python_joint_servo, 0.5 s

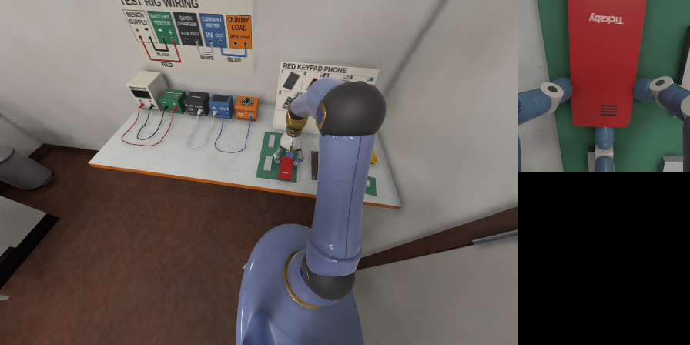R joints -8 28 -3 101 4 55 -51, 502 52 19, -8 3 -100, 59 81 -2, 48, tips 0 -37 146, 31 18 146, -21 12 144. Torso joints 405. Base. Camera 12 155 618, 57 3 -82, 5 -100 0
arm.servo_j([-0.141, 0.486, -0.056, 1.769, 0.076, 0.962, -0.897])
arm.gripper.move(0.048)
arm.move_thumb(0.000, -0.037, 0.146)
arm.move_index(0.031, 0.018, 0.146)
arm.move_middle(-0.021, 0.012, 0.144)
torso.move(0.405)
base.move(0.000, 0.000, 0.000)

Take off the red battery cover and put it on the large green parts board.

arm.servo_j([-0.141, 0.484, -0.056, 1.767, 0.075, 0.967, -0.896])
arm.gripper.move(0.062)
arm.move_thumb(0.000, -0.045, 0.146)
arm.move_index(0.037, 0.021, 0.146)
arm.move_middle(-0.029, 0.017, 0.145)
base.move(0.000, 0.000, 0.001)
